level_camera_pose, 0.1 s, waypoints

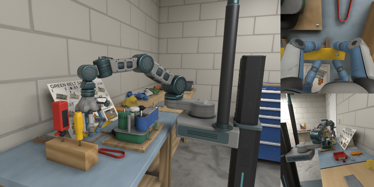R -227 305 788, 0 100 0, -91 0 -41, 48, tips 0 -34 156, 33 0 157, 0 33 157, -34 0 157. Base. Camera 370, 0 17 99, 100 -1 0
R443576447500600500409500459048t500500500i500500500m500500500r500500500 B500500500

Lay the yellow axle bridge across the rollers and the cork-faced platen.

R453560448500600500408500460033t500510496i481500493m500481492r516500494
